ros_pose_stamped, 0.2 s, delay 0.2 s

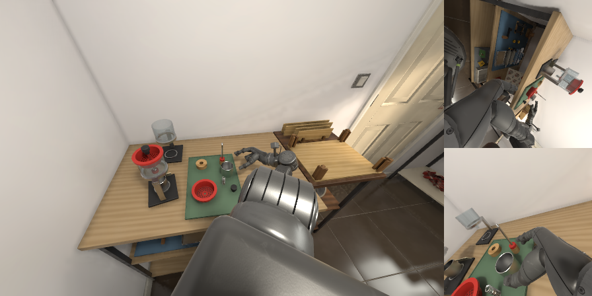R 186 -575 962, 74 49 -46, 55 -83 0, 82, tips 15 -1 125, 23 95 127, 6 96 125, -10 40 66, -21 39 60. L 256 47 951, -4 -91 41, -30 41 86, 96, tips 15 12 123, 21 -106 124, 4 -106 125, -13 -107 122, -28 -104 102. Base. Head -63 41. Camera 26 -77 1481, 35 -68 -65, -89 -46 0
right_pose: {position: {x: 0.1860, y: -0.5746, z: 0.9617}, orientation: {x: -0.817, y: -0.247, z: -0.499, w: 0.151}}
right_gripper: {position: 0.0817}
right_thumb: {thumb_x: 0.0151, thumb_y: -0.0014, thumb_z: 0.1245}
right_index: {index_x: 0.0232, index_y: 0.0951, index_z: 0.1274}
right_middle: {middle_x: 0.0061, middle_y: 0.0956, middle_z: 0.1251}
right_ring: {ring_x: -0.0100, ring_y: 0.0403, ring_z: 0.0664}
right_little: {little_x: -0.0213, little_y: 0.0389, little_z: 0.0597}
left_pose: {position: {x: 0.2561, y: 0.0466, z: 0.9506}, orientation: {x: 0.531, y: -0.101, z: 0.116, w: 0.833}}
left_gripper: {position: 0.0960}
left_thumb: {thumb_x: 0.0150, thumb_y: 0.0120, thumb_z: 0.1231}
left_index: {index_x: 0.0211, index_y: -0.1056, index_z: 0.1242}
left_middle: {middle_x: 0.0040, middle_y: -0.1062, middle_z: 0.1253}
left_ring: {ring_x: -0.0126, ring_y: -0.1069, ring_z: 0.1215}
left_little: {little_x: -0.0281, little_y: -0.1044, little_z: 0.1022}
base: {forward: 0.0000, left: 0.0000, turn_left: 0.000}
head: {pan: -1.097, tilt: 0.707}

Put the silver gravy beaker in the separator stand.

right_pose: {position: {x: 0.1887, y: -0.5711, z: 0.9558}, orientation: {x: -0.816, y: -0.250, z: -0.499, w: 0.154}}
right_gripper: {position: 0.0828}
right_thumb: {thumb_x: 0.0151, thumb_y: -0.0020, thumb_z: 0.1238}
right_index: {index_x: 0.0240, index_y: 0.0963, index_z: 0.1253}
right_middle: {middle_x: 0.0061, middle_y: 0.0962, middle_z: 0.1251}
right_ring: {ring_x: -0.0100, ring_y: 0.0403, ring_z: 0.0665}
right_little: {little_x: -0.0215, little_y: 0.0389, little_z: 0.0598}
left_pose: {position: {x: 0.2560, y: 0.0467, z: 0.9506}, orientation: {x: 0.531, y: -0.101, z: 0.116, w: 0.833}}
base: {forward: 0.0001, left: 0.0000, turn_left: 0.000}
